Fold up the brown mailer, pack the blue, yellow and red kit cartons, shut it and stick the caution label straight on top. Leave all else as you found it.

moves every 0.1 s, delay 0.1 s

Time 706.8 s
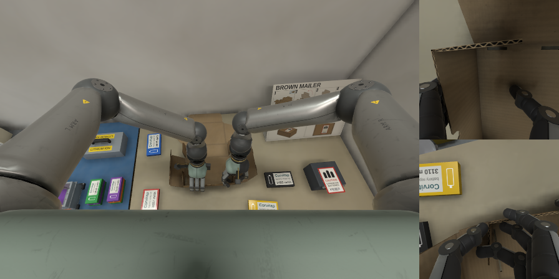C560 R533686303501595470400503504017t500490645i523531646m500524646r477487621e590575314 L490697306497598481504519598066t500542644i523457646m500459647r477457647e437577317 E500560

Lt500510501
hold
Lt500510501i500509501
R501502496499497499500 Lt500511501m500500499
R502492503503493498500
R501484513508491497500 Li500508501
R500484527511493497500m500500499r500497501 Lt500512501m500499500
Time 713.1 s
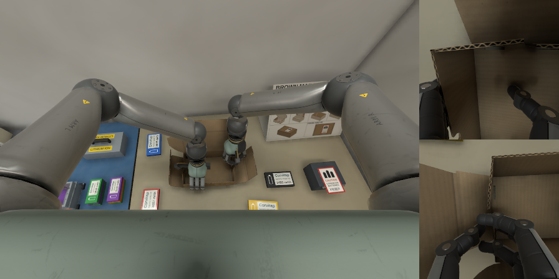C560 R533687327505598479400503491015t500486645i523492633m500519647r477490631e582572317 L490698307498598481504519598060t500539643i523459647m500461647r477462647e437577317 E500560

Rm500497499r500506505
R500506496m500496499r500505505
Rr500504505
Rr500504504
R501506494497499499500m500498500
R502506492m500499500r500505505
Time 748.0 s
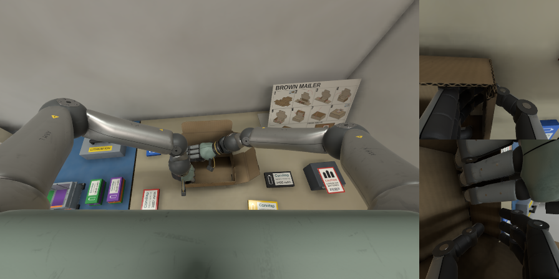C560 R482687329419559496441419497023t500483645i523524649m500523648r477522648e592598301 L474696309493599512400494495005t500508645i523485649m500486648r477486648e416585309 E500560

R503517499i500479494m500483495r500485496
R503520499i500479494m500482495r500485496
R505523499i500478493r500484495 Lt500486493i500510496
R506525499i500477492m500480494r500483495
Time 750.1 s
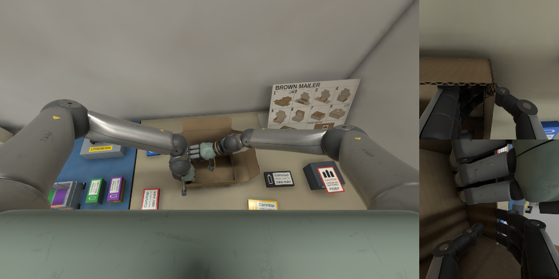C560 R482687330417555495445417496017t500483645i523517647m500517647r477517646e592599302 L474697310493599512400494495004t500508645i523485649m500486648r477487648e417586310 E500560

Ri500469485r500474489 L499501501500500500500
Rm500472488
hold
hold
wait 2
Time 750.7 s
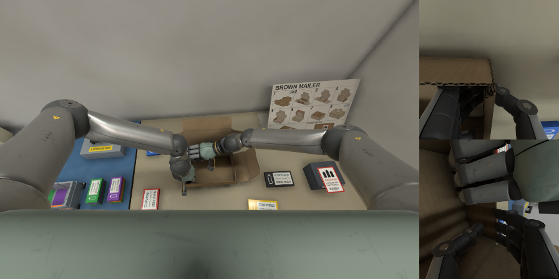C560 R482687330417555495445417496016t500483645i523516647m500516646r477516646e592599302 L474697310493599512400494495004t500508645i523485649m500486648r477487648e417586310 E500560

Li500509497r500509497
R510527500 Lt500494497i500505498m500505498r500504498
R510524500 L499500502t500501500i500499500m500499500r500500501
R510521500i500470485 L499496501r500499500
R510520500r500476490 L499488501500500498500t500501500
R511520500 L500471502501501495500t500501500i500500499m500500499r500500499
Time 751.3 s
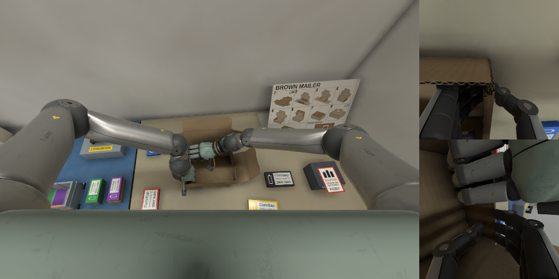C560 R481686330418556495444417496013t500483645i523514646m500514646r477514646e592599301 L474697309493599512400494495008t500509645i523483649m500484649r477484649e417585310 E500560

Ri500474486m500477489r500479491 L499459502501501491500t500502499i500499499m500499499r500499499e468473497
Ri500475487m500478489r500480491 L495464501496501482500t500506499i500496499m500495499r500496499e444469482
Ri500476487m500479490r500482492 L491477499491502473500t500508500i500496499r500496499e428476461
Ri500477488m500480490 L490489499492502466500i500499498m500498499r500498499e426488444
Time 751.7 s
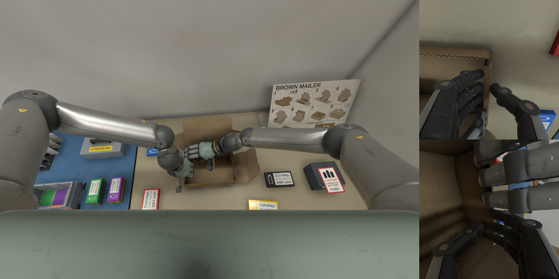C560 R481686329418557496443418496011t500483645i523512646m500512646r477512646e592598301 L474683309509599511401509496011t500511645i523482649m500482648r477483648e402576306 E500560

Ri500478488m500481491r500483492 L492499501495502461500i500502499m500502499r500501499
Ri500479489m500482491r500484493 L493506502499501461500t500502500i500504499m500504499r500503499
Rr500485493 L495510503502500464500
Ri500480490m500483492 L497513502503500476500
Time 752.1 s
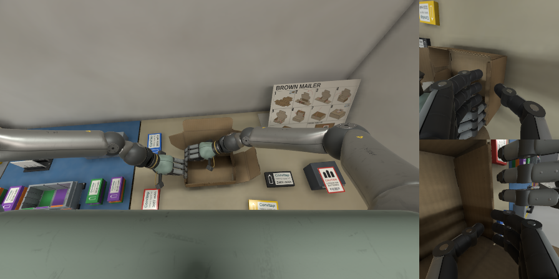C560 R482686330418557496443418496011t500483645i523512646m500512646r477512646e594598302 L472680309559580502420559496018t500518645i523482647m500482647r477482647e377574283 E500560

Ri500481490m500484492r500486494 L498514501
Ri500481490r500487494 L500511501
Ri500481490m500484493
Ri500481490m500484493r500486494
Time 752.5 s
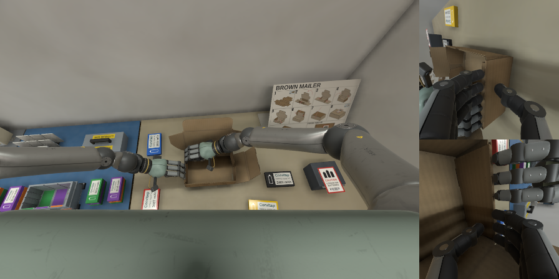C560 R482686330418558496443418496013t500483645i523513646m500513646r477513646e593598302 L471685309575566504434575498017t500518645i523483647m500483647r477484647e376580277 E500560

Ri500481491m500484493r500486495
Rr500486495 Li500501500
Ri500481491m500484493r500486495
Rr500487495
L501501501i500502499
R510519500m500484494
Ri500481492m500484494
Lm500501500
Rm500484494 Li500503499
hold
L499504500
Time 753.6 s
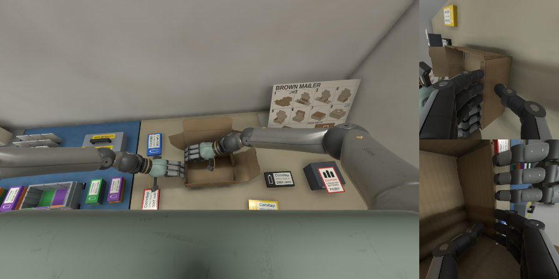C560 R482687330419558496442418496015t500483645i523516646m500516646r477516646e593598302 L471685309575566504434575498017t500518645i523483647m500484647r477484647e376580278 E500560

Ri500481492m500484494r500487495 L498506500
L497508500500500500500i500504499r500501500
Rr500487496 L497509500
L496511500i500507498m500504499r500503499
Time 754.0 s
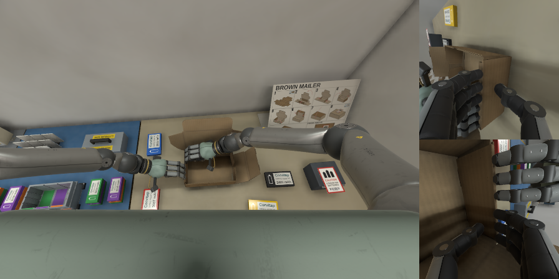C560 R482687330419558496442418496015t500483645i523516646m500516646r477516646e593598302 L471686309576565504435576498019t500518645i523481647m500481647r477482647e376581277 E500560

L496512500m500506499r500505499
Ri500481492m500484494 Li500511498m500508499
L498510500i500513497m500510498r500508498
Li500514497m500511498r500510498
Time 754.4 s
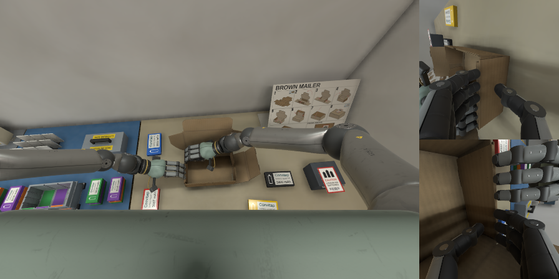C560 R482687330419558496442419496016t500483645i523516646m500516646r477516646e593598302 L470687310577564504436577499022t500518645i523477648m500478648r477478648e376581277 E500560

Li500516496m500513497r500511497
Li500517495m500514496r500512497
L497512499i500518495m500514496r500512497
L495515499i500518495m500515496r500513497
L494518499i500519494m500515495r500513496
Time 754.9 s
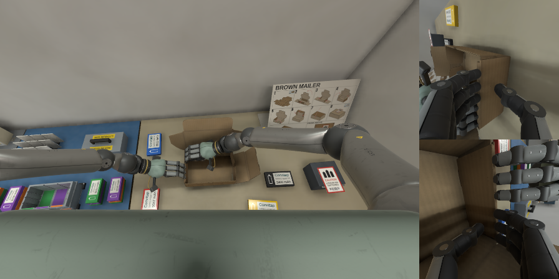C560 R482687330419558496442418496016t500483645i523516646m500516646r477516646e593598302 L470687310577563504437577499021t500518645i523479648m500479648r477480648e376581277 E500560

L493521498i500520494m500516495r500514496
L493522498i500522493m500518494r500515495
Li500523493m500520494r500517495
Li500525492m500521493r500519494
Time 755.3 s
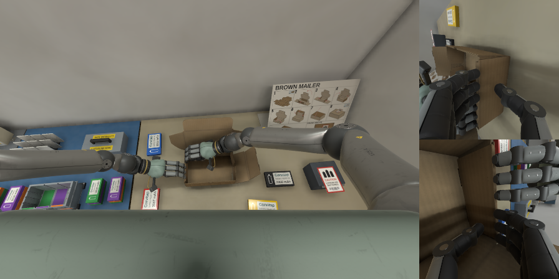C560 R482687331419558496442419496015t500483645i523516646m500516646r477516647e592598302 L470687311579561504438579500023t500518645i523477648m500477648r477478648e376582278 E500560

Li500526491m500522493
Li500528491m500523493r500520494
R505513499t500496500i500485493m500488495r500490496 L494520498i500529490m500524492r500521493
R502503499t500493500i500489494m500492496r500495497 L494518498i500530490m500525492r500522493
R504491500t500490500i500494495m500498496r500500497 L494516498i500530489m500526491r500523492
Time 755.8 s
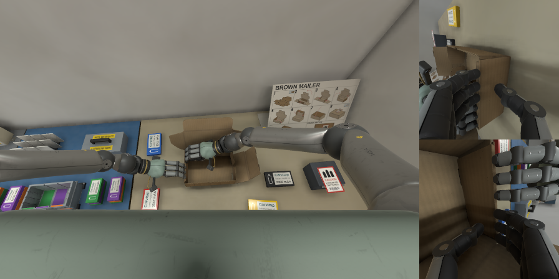C560 R482687331419559496442419497016t500482645i523516646m500516646r477516646e593598302 L470687311579561504439579500022t500518645i523478648m500478648r477479648e376582278 E500560

R511477501t500489500i500498496m500501497r500503498 L494515498i500530488m500526490
R521471500500500497500t500490500i500515503m500515502r500515502 L495514498i500529488m500525490r500522492
R536481496500499493500i500520505m500517504r500515503e529473500 L495514499i500527489
R548491492500498489500i500517504m500514503r500513502e530471498 L496515499i500524490r500516494
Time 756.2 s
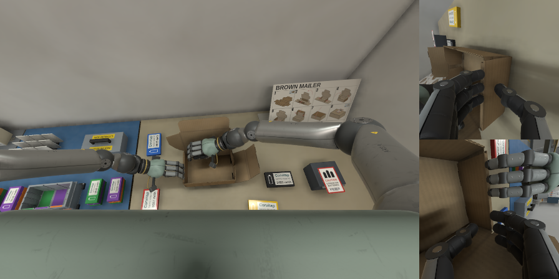C560 R490678329423564496436423498031t500470645i523516643m500519644r477521645e603589302 L470685309578562504438578499012t500518645i523487645m500488645r477489645e375581276 E500560

R556495491501498485500i500510502m500508502e531470495 Lm500516494r500512496
R560494489501498484500e532470492 Li500518493m500513495r500509497
R558490488500499486500m500502500e532471488 Li500516494m500511496r500507498e505505506
R556487489500499488500e531474484 Li500515495m500509497r500505499
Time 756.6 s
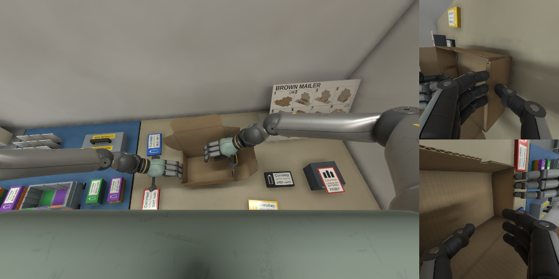C560 R511675326436577496423436495044t500468645i523529646m500530647r477530646e614579300 L470685310578563504437578499008t500518645i523491644m500492643r477492643e375581276 E500560

R556487489500499489500i500501500e529474482 Li500513496m500508498r500504500
R557491490500500489500e527476480 Li500513496m500507498r500503500
R559496491501500488500e525480478 Li500512496m500507498r500503500
R560500491501499489500e522484477 Lm500507498r500503500
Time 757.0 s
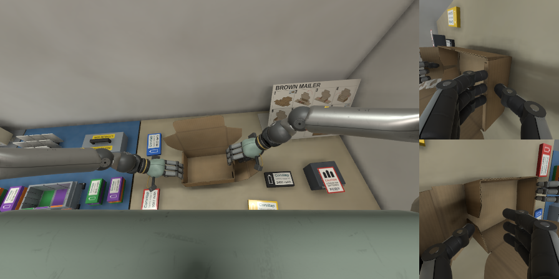C560 R536670321450587496414450495045t500468645i523530647m500530646r477531646e627568292 L470685310578563504437578499011t500518645i523488645m500489645r477489645e375580277 E500560

R558500493500499490500e520485477 Li500513495m500507498r500503499
R554505497500500493500 Li500514495m500508498r500504499
R549514500500500496500 Li500514495m500508498r500504499
R535525501499500498500
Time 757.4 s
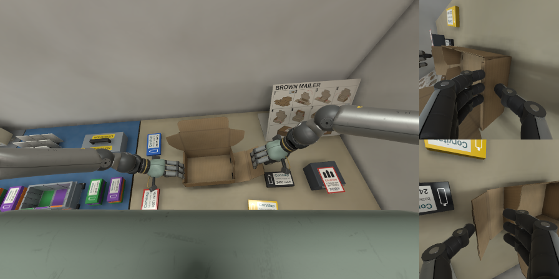C560 R565671318463593497407463494045t500468645i523530647m500530646r477531646e638562278 L470686310577563504437577499015t500518645i523484646m500485646r477485646e375580277 E500560

R519536502500500498500
R505542501500500496500
R495543500501500491500e480520523
R491533499501500491500e481514522
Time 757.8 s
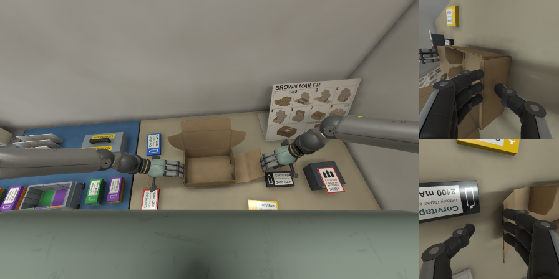C560 R573685318466594496406466494045t500468645i523530647m500530646r477531646e635567280 L470686310577563504437577499017t500518645i523483647m500483647r477483647e375581277 E500560

R494514499e491509509
Re498503502
Li500518494r500508498
Lm500512497
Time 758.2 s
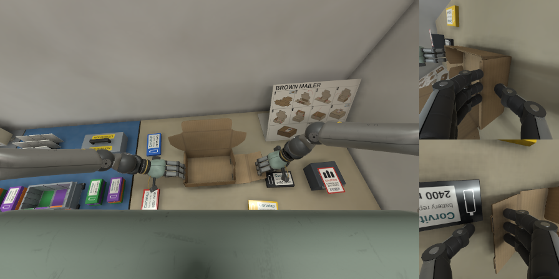C560 R571693318474596497404474494045t500468645i523530647m500530646r477531646e631571286 L470686309577563504437577499018t500518645i523482647m500482647r477482647e376581277 E500560

R496500502500501502500 Li500519493m500512496
R489500504500501505500
R482500504500500508500 Lm500513496r500509497
R477500504500500510500 Li500519493
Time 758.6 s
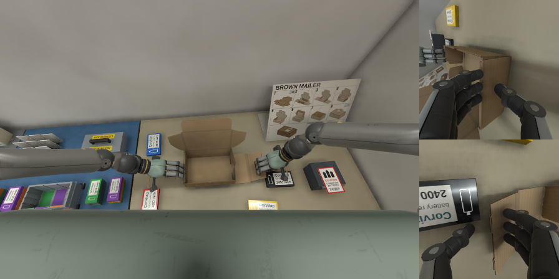C560 R569693318470595497405470495045t500468645i523530647m500530646r477531646e630571286 L470686309577563504437577499017t500518645i523482647m500483647r477483647e375581277 E500560

R473498505500501510500 Li500519493
R469495506500501508500 L495513498i500519493m500513496
R468488504500500505500 Li500519493r500509498
R471478502500499501500 Li500519493
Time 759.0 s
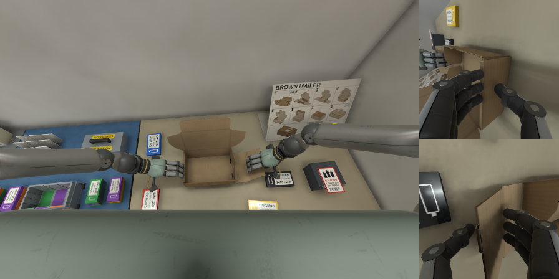C560 R557692321457590498410457495045t500468645i523530647m500530646r477531646e628575287 L470686309577563504437577499017t500518645i523483646m500484646r477484646e375581277 E500560

R474473500500500496500e493489513
R474473499501500492500e489487518
R471476498501500491500e482490523
R468480498500500491500
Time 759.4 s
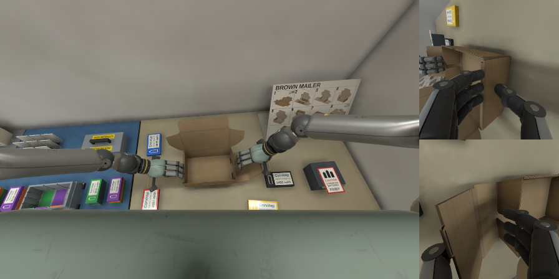C560 R545682321461592498408461495046t500467645i523530647m500530646r477531646e625571292 L470686309577563504437577499016t500518645i523484646m500484646r477485646e375580277 E500560

R465485498500500492500
R462491498501500493500t500501499 Li500518494m500511497r500507498
R464496498501500495500
R470498498500500496500t500502499
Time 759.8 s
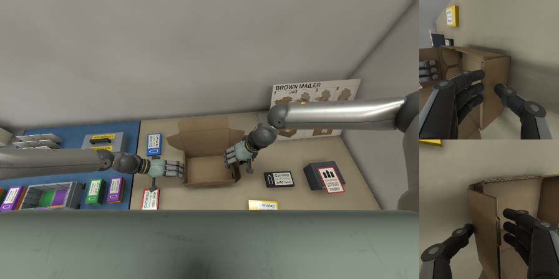C560 R531675320473596499404473495046t500467645i523530647m500530646r477531646e613570304 L470686309577563504437577499016t500518645i523484646m500484646r477485646e375580277 E500560

R484494498t500502500
R501485498500499501500t500506500 Li500518495m500511498
R517476496t500509500 Lr500506499
R529468495499500502500e532476484
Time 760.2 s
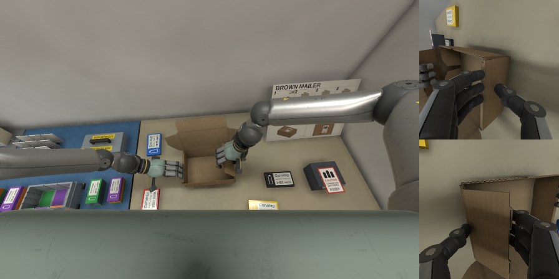C560 R524672319476597499403476494049t500464645i523530647m500530646r477531646e607570308 L470686309577563504437578499015t500518645i523484646m500485646r477485646e376580277 E500560

R536470493499500503500t500505499e539476476
R541478491500500503500 Lm500511497
R533488492500500503500t500499500
R516495497
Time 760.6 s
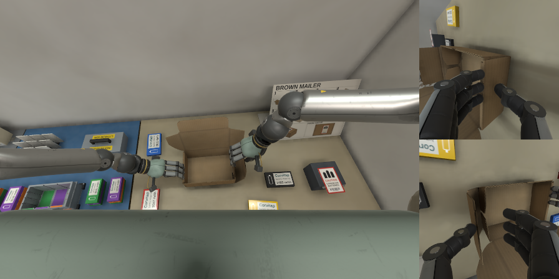C560 R539660316473596499404473494042t500470644i523530647m500530646r477531646e623561298 L470686309577563504437578499016t500518645i523484647m500484647r477484647e376580277 E500560

hold
Rt500498500 Lm500510497
R498500500
hold
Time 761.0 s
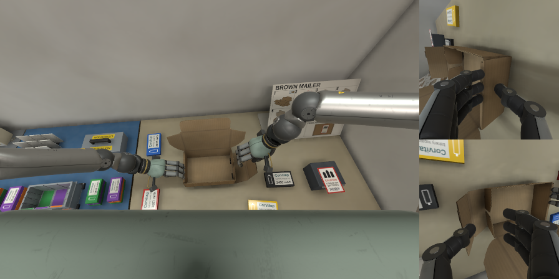C560 R543658316471596499404471494044t500469645i523530647m500530646r477531646e627560294 L470686309577563504437577499016t500518645i523484647m500484647r477484647e375580277 E500560

Lr500506498
hold
R507501500 Li500518493
R524504501 L497514498m500511496
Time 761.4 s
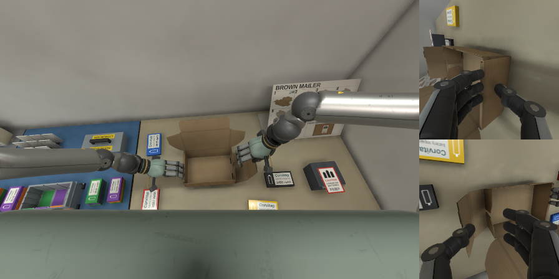C560 R543658315471596499404471494045t500468645i523530647m500530646r477531646e628560293 L470686309577563504437577499016t500518645i523484647m500484647r477484647e375580277 E500560

R538508502499500501500 L499513498
R541512502 L500513498
R538516502499500502500 L500513498m500510497
R533520503499500503500e512500481 L498513498
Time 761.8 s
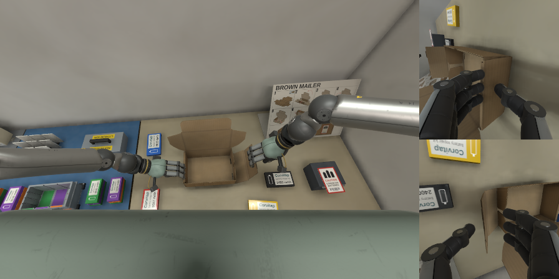C560 R557661316470595498405470494045t500468645i523530647m500530646r477531646e635560284 L471686310577563504437577499016t500518645i523484646m500484646r477484646e376581277 E500560

R527525502500500504500 L497513498
R518529502500500505500
R512533500499501505500
R504534500500501504500
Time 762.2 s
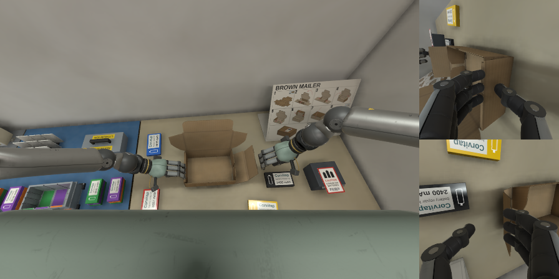C560 R570674317463593497407463495045t500468645i523530647m500530646r477531646e638564277 L471686310577563504437577499015t500518645i523485646m500485646r477484646e376581278 E500560

R497534500500500503500 Li500517495m500509498r500505500
R492534500500500502500
R490528500 Li500516495
R494515499 Lm500509498
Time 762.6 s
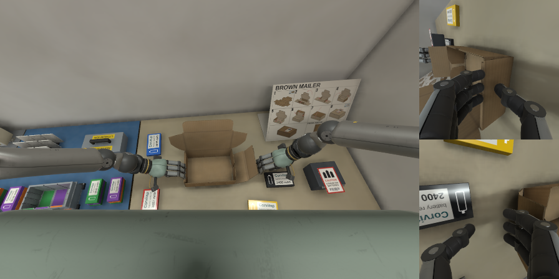C560 R569688317460591497409460495045t500468645i523530647m500530646r477531646e635570280 L471686310577564504436577498016t500518645i523484646m500484646r477484647e376581278 E500560

R498503500
hold
hold
Lr500506498
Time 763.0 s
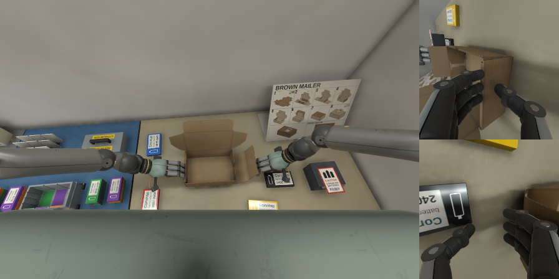C560 R568692317460591497409460495045t500468645i523530647m500530646r477531646e633572281 L471686310577563504437577499016t500518645i523484646m500484647r477484647e376581277 E500560

hold
R499500500
R499500501
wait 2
R482501498501500499500e493503509
